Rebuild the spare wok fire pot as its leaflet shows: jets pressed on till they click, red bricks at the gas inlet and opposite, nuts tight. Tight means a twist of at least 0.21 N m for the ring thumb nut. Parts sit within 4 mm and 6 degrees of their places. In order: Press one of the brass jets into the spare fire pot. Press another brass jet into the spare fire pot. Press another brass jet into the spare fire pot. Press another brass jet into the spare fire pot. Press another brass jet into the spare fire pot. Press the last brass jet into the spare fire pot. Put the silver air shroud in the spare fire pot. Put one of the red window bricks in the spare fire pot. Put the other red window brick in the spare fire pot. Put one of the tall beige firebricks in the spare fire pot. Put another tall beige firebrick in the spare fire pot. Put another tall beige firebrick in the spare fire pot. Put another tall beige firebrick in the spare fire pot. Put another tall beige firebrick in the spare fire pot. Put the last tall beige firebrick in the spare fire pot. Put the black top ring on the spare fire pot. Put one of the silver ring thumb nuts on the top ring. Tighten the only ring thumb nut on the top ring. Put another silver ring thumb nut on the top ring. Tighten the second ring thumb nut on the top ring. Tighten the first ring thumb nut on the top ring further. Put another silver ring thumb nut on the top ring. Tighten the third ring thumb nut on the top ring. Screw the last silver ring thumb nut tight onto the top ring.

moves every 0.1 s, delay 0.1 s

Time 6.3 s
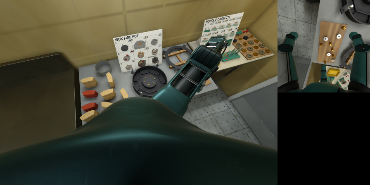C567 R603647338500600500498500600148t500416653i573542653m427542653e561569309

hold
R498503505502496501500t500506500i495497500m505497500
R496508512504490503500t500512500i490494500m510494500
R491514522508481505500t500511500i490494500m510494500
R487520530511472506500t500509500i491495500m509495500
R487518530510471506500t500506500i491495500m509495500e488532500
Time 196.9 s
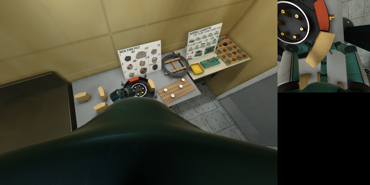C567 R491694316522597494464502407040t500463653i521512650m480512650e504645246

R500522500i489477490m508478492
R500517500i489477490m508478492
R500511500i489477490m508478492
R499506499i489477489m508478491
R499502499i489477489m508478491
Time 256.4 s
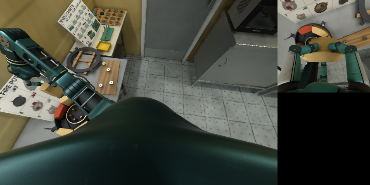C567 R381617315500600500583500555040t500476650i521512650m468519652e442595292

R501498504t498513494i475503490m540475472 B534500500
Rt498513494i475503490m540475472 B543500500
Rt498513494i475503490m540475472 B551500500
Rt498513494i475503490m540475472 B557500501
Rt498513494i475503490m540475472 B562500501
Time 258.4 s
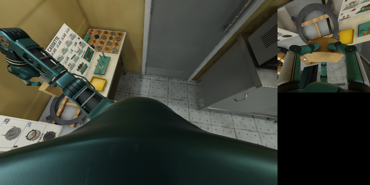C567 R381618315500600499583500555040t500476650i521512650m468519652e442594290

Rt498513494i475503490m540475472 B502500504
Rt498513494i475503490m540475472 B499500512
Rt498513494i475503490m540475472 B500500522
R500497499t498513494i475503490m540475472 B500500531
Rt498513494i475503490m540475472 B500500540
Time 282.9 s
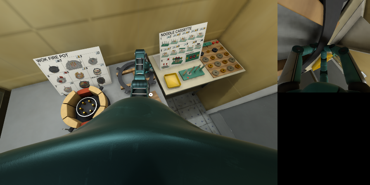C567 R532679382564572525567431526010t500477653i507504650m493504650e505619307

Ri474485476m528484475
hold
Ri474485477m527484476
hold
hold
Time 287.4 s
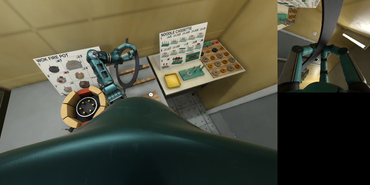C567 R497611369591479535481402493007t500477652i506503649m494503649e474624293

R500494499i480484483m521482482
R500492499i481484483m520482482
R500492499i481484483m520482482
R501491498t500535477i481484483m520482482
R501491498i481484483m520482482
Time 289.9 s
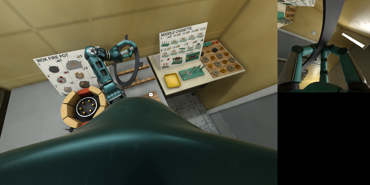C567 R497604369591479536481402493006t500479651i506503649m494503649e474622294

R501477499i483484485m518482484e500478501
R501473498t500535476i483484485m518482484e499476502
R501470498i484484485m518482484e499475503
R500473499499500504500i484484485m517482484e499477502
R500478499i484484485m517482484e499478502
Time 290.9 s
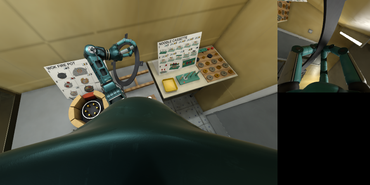C567 R498603369591480536481402493006t500479650i506503649m495503649e474623295

R500478498i484484486m517482485e500478501
R501476499i484484486m517482485e499478501
R501477499i484484487m517482485e500478501
R501477499i484484487m517482485e500478501
R501478499i484484486m517482485e500478501
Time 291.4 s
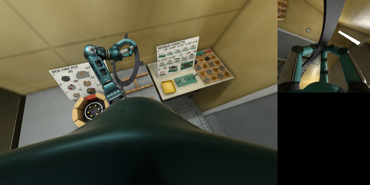C567 R498603369591480536481402493006t500479650i506503649m495503649e474623295

R500480499i484484486m517482485e500479501
R500485498i484484486m517482485e500481500
R500491498i484484487m517482485e500488499
Ri484484487m517482485
R501497499i485484487m517481485
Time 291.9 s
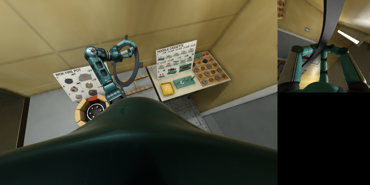C567 R497605369591480536481402493006t500479650i506503649m495503649e474623294

Ri485484486m517481485
Ri485484486m516481485
Ri485484487m516481485
R500497497i485484487m516481485
R498498496499499503500i485484487m516481485
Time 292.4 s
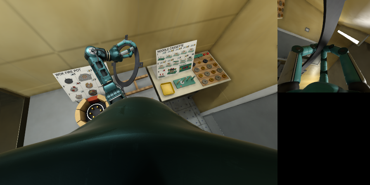C567 R498605369591480536481402493006t500479650i506503649m495503649e474622294

R496498495498498503500i485484487m516481486
R494499493498497504500i485484487m516481486
R493499491499496504500i485484487m516481486
R491500489499495504500i485484487m516481485
R488500488499494504500i485484487m516481485
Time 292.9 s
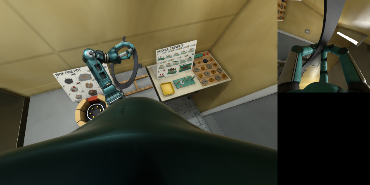C567 R494606366589481540483402492006t500479650i506503649m495503649e474624291

R487501486498493504500i485484487m516481486
R485501484498492504500i485484487m516481486
R483502483499491503500i485484487m516481486
R482502483499491503500i485484487m516481485
R482503482499491502500i485484487m516481485
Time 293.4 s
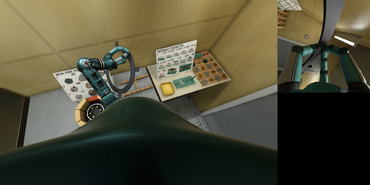C567 R486608360583482553485402490006t500479650i506503649m495503649e473630283

R483503482499491502500i485484487m516481485
R483503482499491502500i485484487m516481485
R482502483499491503500i486484488m516481486
R482503483499491503500i486484488m515481486
R482503483499490502500i486484488m515481486
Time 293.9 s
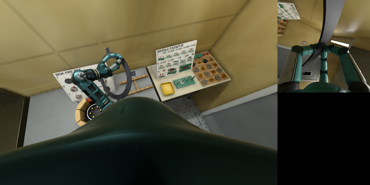C567 R476610352573482566487402487006t500479650i506503649m495503649e474635273

R483503482499490502500i486484488m515481486
R483502483498491502500i486484488m515481486
R483502483498491503500i486484488m515481486
R483502483498491503500i486484488m515481486
R483503483498491502500i486484488m515481486
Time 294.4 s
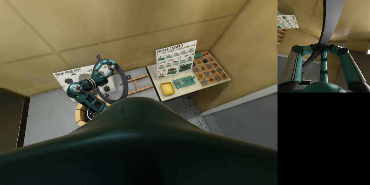C567 R467613344561481577489402484006t500480650i506503649m495503649e477639264

R483503483499491502500i486484488m515481486
R483503483499490502500i486484488m515481486
R483503483498490502500i486484488m515481486
R483503483498491501500i486484488m515481486
R483503483498491501500i486484488m515481486
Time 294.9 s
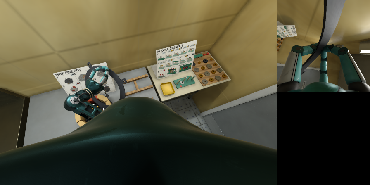C567 R456616335546480587493402482006t500479650i506503649m495503649e480641257

R482503484498491502500i486484488m515481486
R482503484497491502500i486484488m515481486
R483503484497490501500i486484488m515481486
R483502484498490501500i486484488m515481486
R483503484498491501500i486484488m515481486
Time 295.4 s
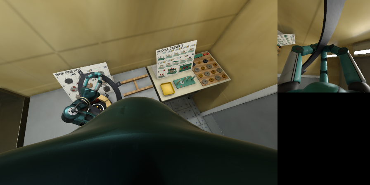C567 R446618327530480593496402480005t500480650i506503649m495503649e484643252

R483503484498491502500i486484488m515481486
R483503484498490501500i487484488m515481486
R483503484498490501500i487484488m515481486
R483503484498491501500i487484488m514481486
R483503484497491501500i487484488m514481486
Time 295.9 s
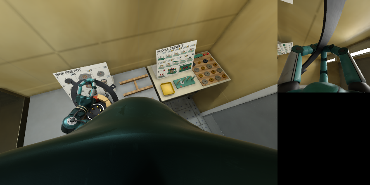C567 R436621319514478597500402478005t500480650i506503649m495503649e487644248

R483503484497491500500i487484489m514481487
R484503484497491500500i487484489m514481487
R483503484498490501500i487484489m514481487
R483502485498490501500i487484489m514481487
R483503485497491500500i487484489m514481487
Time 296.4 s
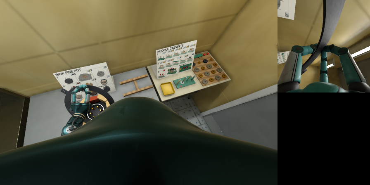C567 R427624311499478597503403478005t500480650i506503649m495503649e490644246

R483503485497491500500i487484489m514481487
R483503484498490500500i487484489m514481487
R485502486498491500500i487484488m514481486
R487502487498492500500i487484488m514481486
R488501489498494500500i487484489m514481487
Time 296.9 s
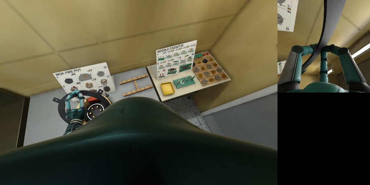C567 R417626303481477595508403478005t500480650i506503649m495503649e491644245

R489501490498494499500i487484489m514481487
R492500493498495499500i487484489m514481487
R494500494498496500500i487484489m514481487
R496499496498497499500i487484488m514481486
R497499497i487484488m514481486
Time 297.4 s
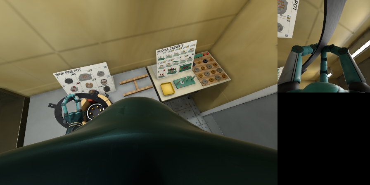C567 R412628298473475593510403477005t500480650i506503649m495503649e492645244

R499498499497499498500i487484489m514481487
R500498499i487484489m514481487
Ri487484489m514481487
Ri487484489m514481487
Ri487484489m514481487
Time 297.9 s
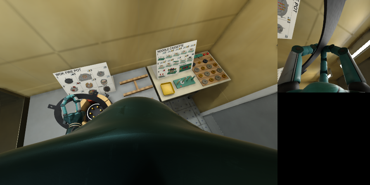C567 R411628298471475593509403477005t500480650i506503649m495503649e492645244

R501497500497501498500i487484489m514481487
Ri487484489m514481487
R501498500497500499500i487484489m514481487
Ri487484489m514481487
Ri487484489m514481487
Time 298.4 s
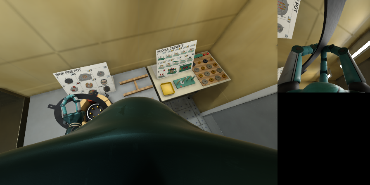C567 R411628298471476593508403477005t500480650i506503649m495503649e492644244

Ri488484489m514482487
Ri488484489m514482487
Ri488484489m514482487
R502498501i488484489m514482487
Ri488484489m514482487
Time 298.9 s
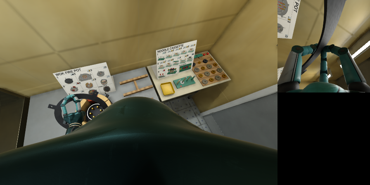C567 R411628298471476593508403477005t500480650i506503649m495503649e492645244

Ri488484489m514482487
Ri488484489m514482487
Ri488484489m514482487
Ri488484489m514482487
R500499500498500500500i488484489m514482487
R500503500499501500500i488484489m514482487
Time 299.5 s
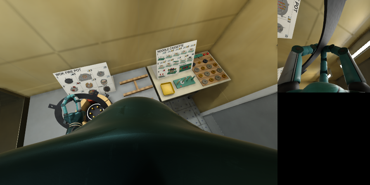C567 R411628298471476593508403477005t500480650i506503649m495503649e492645244

R501507501500501500500i488484489m514482486
R500510502i488484489m514482486
R500513504i488484489m514482486
R499515507495501499500i488484489m514482487
R497516511492500497500i488484489m514482487
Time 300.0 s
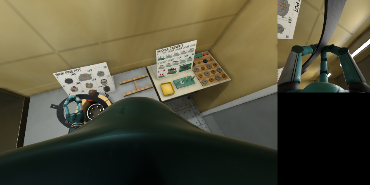C567 R411633299472473592509404474005t500481650i506503648m495503649e493645244

R495514515489500496500i488484489m514482487
R495514518486500495500i488484489m514482487
R494513519484500495500i488484489m514482487
R494514519483500495500i488484489m514482487
R494514519483500495500i488484489m514482487
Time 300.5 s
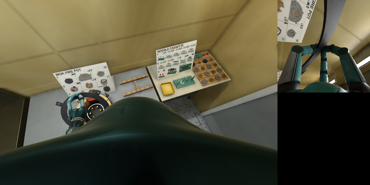C567 R408642307472488595504401489005t500480650i506503648m495503649e490644246

R495515518484500494500i488484489m514482487
R495516517484500494500i488484490m514482487
R495517517483500494500i488484490m514482487
R495516516483500495500i488484490m514482487
R497515513485500495500i489484490m514482487
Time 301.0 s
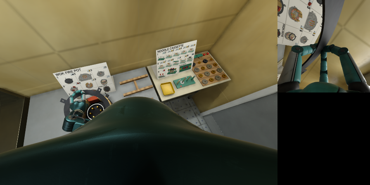C567 R405651316472511595496401510006t500479651i506503648m495503649e483643250

R498513510488500496500i489484490m514482487
R499509506490500497500i489484490m514482487
R500503503i489484490m514482487
R500500501494500498500i489484490m514482487
R501498500i489484490m513482488
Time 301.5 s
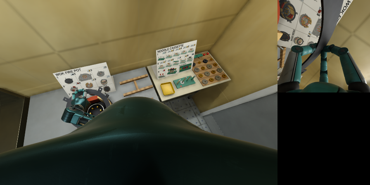C567 R403660322472527592492404525007t500477651i506503648m495503649e479641253

R501497500495500498500i489484490m513482488
Ri489484490m513482488
Ri489484490m513482488
R502498499i489484490m513482488
Ri489484490m513482488
Ri489483490m513482488
Ri489483490m513482488
R501499500494500498500i489483490m513482488
